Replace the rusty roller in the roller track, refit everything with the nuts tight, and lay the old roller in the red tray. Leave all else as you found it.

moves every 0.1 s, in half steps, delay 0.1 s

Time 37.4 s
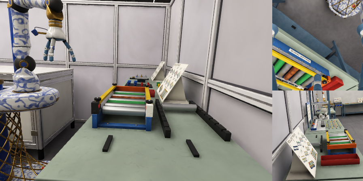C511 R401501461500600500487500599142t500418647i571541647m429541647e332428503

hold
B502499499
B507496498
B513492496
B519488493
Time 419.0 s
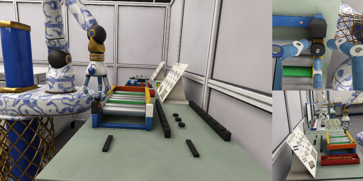C511 R461539420500600500414500551036t500475646i523513646m477513647e406420443

R500500500500502500500t500504500i496498500m504498500
R499500502500502500500i496498500m504498500e495502491
R500500500500510500500t500504499i495497498m505497498e492504488
R498500499500552500500t500508496i490494495m511494494e502498505
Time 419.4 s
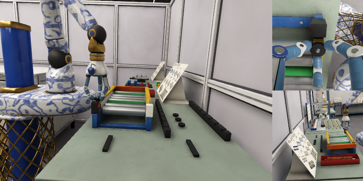C511 R461539420500600500415500553027t500479647i519511646m481511647e404421441

R500500500500594500500t500509496i490494495m512493494
R500500500500614500500t500511495i489494494m513491493
R500498500500618500500t500512495i486494494m514490493
R500498500502618501500t500513494i484494492m515488491
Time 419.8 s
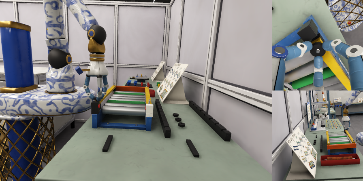C511 R461539420500600500470500595023t500480646i518509645m483511646e407420445

R500498500502616501500t500514493i482493491m517487490
R500498500500616500500
R500498500500618500500m516486490
R502498501500616500500
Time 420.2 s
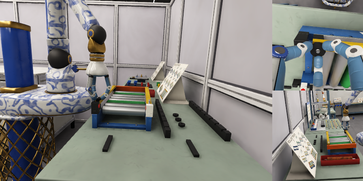C511 R461539420500600500555500583023t500481645i517508645m484511646e410419450

R503498499500616500500
R501498498500616500500
R501498498500618500500
R501498498501616498500i482494491
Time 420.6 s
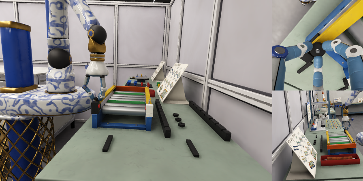C511 R461539421500600500600501509023t500481645i517508645m483511646e412419451

R501498498501618498500
R501498498500618500500
R501498498500616500500
R501498498500616500500i481495491m516485490
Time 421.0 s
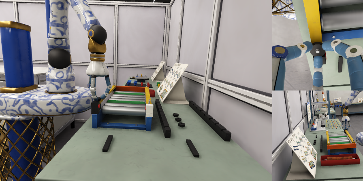C511 R461539421500600500569500428023t500481645i517508645m483511646e413419453

R499498497500616500500
R499498497500616500500e496500499
R499498497500616500500
R499498497500616500500
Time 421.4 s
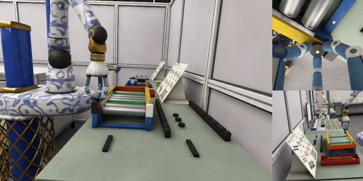C511 R461539420499600500488500401023t500480646i516509645m483509646e413419453

R498498499500618500500
R498498499500616500500t500515493i484495492
R498498499500616500500
R497498501500618500500
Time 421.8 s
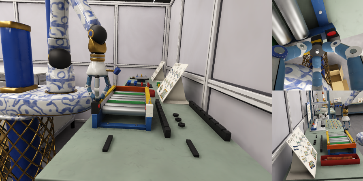C511 R461539420500600501415500447023t500480646i515509645m482509646e414419453

R497498501500610500500i485494492m518488489
R499498502500568500500
R499498502500524500500
hold
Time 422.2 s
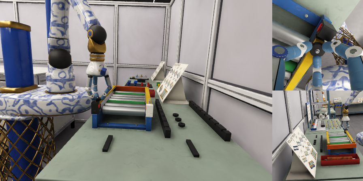C511 R461539420500600501400500508023t500480646i516509645m482509646e414419454

hold
R500496500500498500500t500511495i488495494m514491492
R500494500500496500500t500504499i496498499m505497498
R500494500t500499500i501500500m499500500
R499492502500490500500t500499500i501501500m499500500
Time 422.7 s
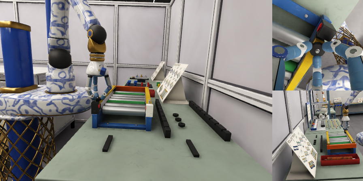C511 R461539420500600501400500508023t500480646i516510645m482509646e414419454

R499494502500452500500t500498499i502501499m499501499
R500498500500410500500t500497500m498502500
R501500498500392500500t500495500i506503500m495504500
R500500500500390500500t500495501i506503502
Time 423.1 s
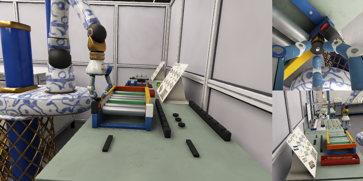C511 R461538421500600501404500472027t500478646i517510645m480510646e413419455

R500500500498388499500
R500500500498390499500i503502501m498502500
R500500500500390500500e495500491
R500500500500390500500t500499500
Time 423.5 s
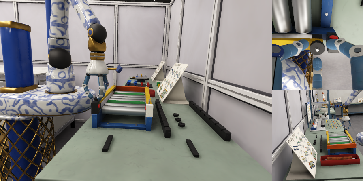C511 R461538420500600500457500410038t500473646i523513647m476513646e413419455

R499500497500388500500
R500500500499388502500
R500500500499390502500
R500498500500390500500
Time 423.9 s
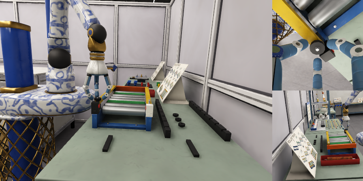C511 R461538420500600500539500408040t500472646i524514646m475514646e413419454

R500498500500392500500
R500500500500390500500
R500500500500390500500
R500500500500390500500
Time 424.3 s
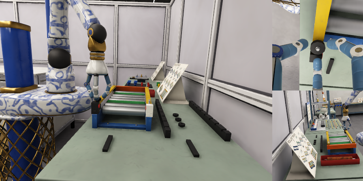C511 R461538420500600500595500467040t500472646i524514646m475514646e412419454

R500502500499390502500e495502491
R500504500499390502500
R500504500500390500500
R502502501500398500500
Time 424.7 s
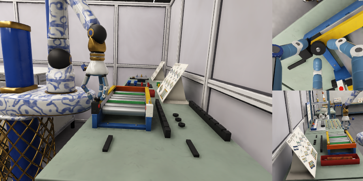C511 R461538420500600500587500549040t500472646i524514646m475514646e412419452

R500502500500436500500
hold
hold
hold
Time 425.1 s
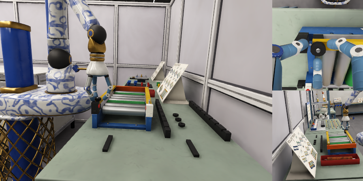C511 R461539420500600500553500585040t500472646i524514646m475514646e411419451

Rt500504500i496498500m504498500
hold
R500500500500502500500t500504500i496498500
Rt500504500i496497500m504498500
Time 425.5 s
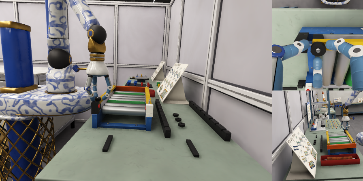C511 R461539420500600500554500584033t500475646i521513646m478513646e411419451

R500500500500502500500t500504500m504498500
R499500502500510500500t500501500i499499500m501500500
R500500500500548500500t500505498i493495497m507496497
R500502500500590500500t500512494i483490491m516490491
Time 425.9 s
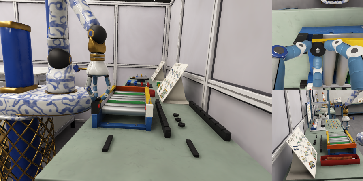C511 R461539420500600500561500579028t500478646i519511647m481512647e411419451

R500500500500608500500t500520490i474486484m525485484
R500500500500608500500t500520489i473486482m525485483
R500500500501610498500t500518490m524486484
R500500500501610498500m523487485
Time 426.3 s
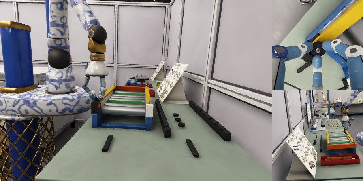C511 R461539420500600500599500511021t500482644i517508645m485508644e412419452

R500504500502610501500t500511495i478490487m518490489
R500504500502610501500t500511494i479490487m520490488e502500490
R500504500500610500500t500512494i478489486m520489487
R500506500500610500500t500513493i477489485m522489486
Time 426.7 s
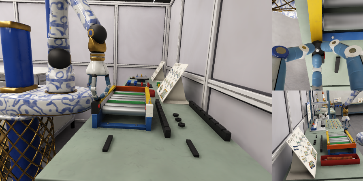C511 R461538420500600500574500433016t500485643i516506644m486507644e413419453

R500506500500608500500
R500504500500610500500
R500504500500610500500
R500504500500610500500
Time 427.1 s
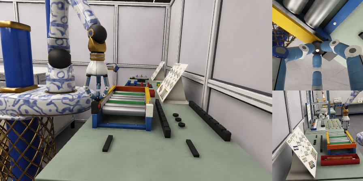C511 R461538420499600500500500400016t500485643i515506644m485507644e413419453

R502504501498610499500
R502504501498610499500
R503504499500612500500
R503504499500610500500
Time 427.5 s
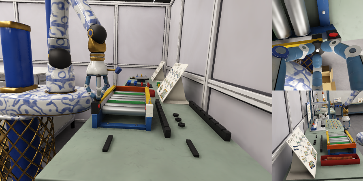C511 R461538421500600500425500433016t500485643i515506644m486507644e414419454

R501504498500608500500
R501504498500602500500
R501504498498562499500
R501506498498522499500
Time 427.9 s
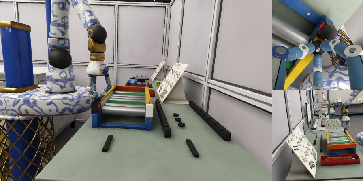C511 R461538421500600501400500503016t500485643i517505644m487509644e414419455

R501506496500504500500i476491485m519487486
Rt500512493m518488487
Rt500512494i477491486
Rt500506497i484495491m511492492
Rt500494502i498503499m497500500
Rt500485504i508509502m488505503
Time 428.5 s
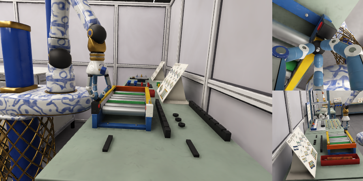C511 R461538421500600500400500507016t500485643i517504644m488509644e414419455

R501504498500498500500t500483504i511510502m486506503
Rt500481505i512511503m485507504
R500500500t500494501i506505501m492504501
R500486500500498500500t500499500i502503501m498501500
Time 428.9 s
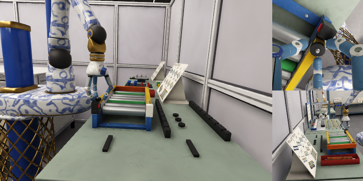C511 R461539420500600500400500507042t500470647i525513646m475514646e414419455

R503470499500496500500t500502500
R517454500500484500500t500502500i499500500
R537448500500466500500
R563464499500444500500
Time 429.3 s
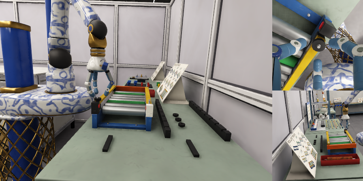C511 R463532420501600500400501501046t500469647i527516647m473516647e412418458

R582486501499426502500e533512451
R589498499500418500500
R591500500501416498500
R592500503501416498500
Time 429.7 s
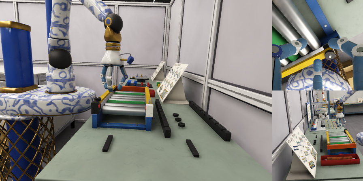C511 R479528420500600500413500451045t500470647i526516647m473516646e418420450

R592500501501416498500
R591500500501416498500
R590500502499416497500e554540446
R591500500499418497500
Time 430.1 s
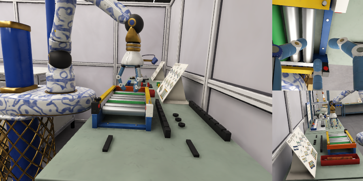C511 R499528420499600501461500408045t500470647i526516647m473516646e430427438

R591500498499418497500
R591500500499418497500
R590500502499416497500
R588500501499418497500e564566474
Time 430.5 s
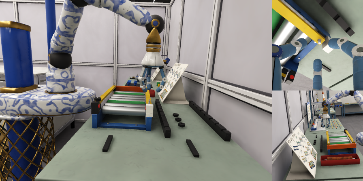C511 R519527420499600500523500403045t500470647i526516647m473515646e444438428

R591502500499416497500
R591502498499416497500
R589506499499420497500
R577528501498428499500
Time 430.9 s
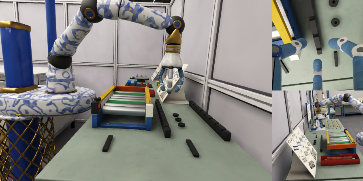C511 R539528420499600500577501436045t500470647i526516647m473515646e459454425

R563554499498440499500
R539568500499464497500
R517574500499486497500
R504576500
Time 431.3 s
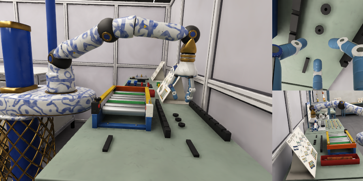C511 R553538420499600501597501475045t500470647i526516647m473515646e472471429

R502576501
R502568501e502528486
R500554500
R500530500
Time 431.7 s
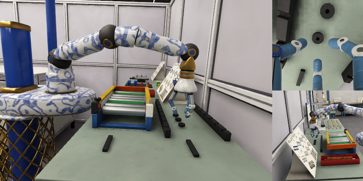C511 R553554420499600500597501476045t500470647i526516647m473515646e474478427

hold
R500500500
hold
R500502500
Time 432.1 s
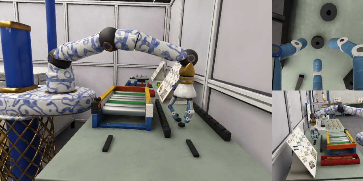C511 R553558420500600500597500476045t500470647i526516647m473515646e474479426

R498512499
R498524499
R498524499
R499518502
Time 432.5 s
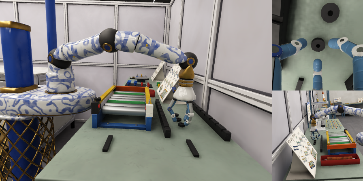C511 R553562420499600500597501476045t500470647i526516647m473515646e474480426

R499516502
R500514500
hold
hold
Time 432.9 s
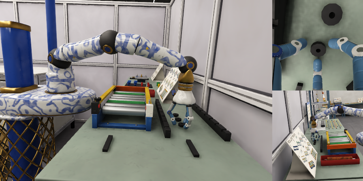C511 R553565420499600500597501476045t500470647i526516647m473515646e475482425

hold
R500500500t500506500i495497500m505497500
R500500500500502500500i492495500m509495500
Rt500506500i496497500m506497500
R500500500500502500500t500506500i496497500m504498500
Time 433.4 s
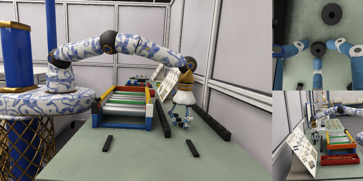C511 R553565420500600500597500475034t500475647i522513647m478513647e475482425

Rt500503499i498498499m502499499
R500500500500502500500t500506497i492496497m507496497
R500498500500504500500t500501500i499500500m501499500
Rt500505499i495497498m505497498
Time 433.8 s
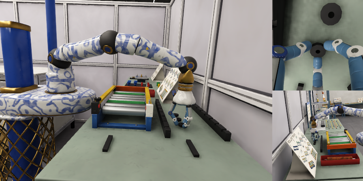C511 R553565420500600500596500473026t500480646i518510646m482511646e475482426

Rt500508497i491495496m510494496
Rt500511496i487493494m513493494
hold
Rt500509496
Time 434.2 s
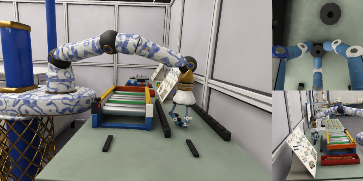C511 R553565420500600500596500472023t500481646i517510645m482511646e475482426

R500496500t500507497i490495496m510494495
R500474500t500506497i492496496m509494496
R499444502i492496497m508495497
R497418501t500505498i493496497
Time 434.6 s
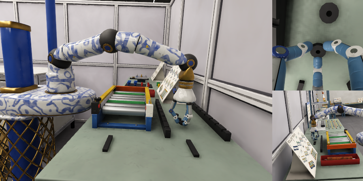C511 R553561420500600500596500473024t500481646i517510646m482511646e474481426

R498400499m508495496
R500392500500500500500t500506498i492496497m509495496
R497392501500494500500
R487406499500472500500e486468503
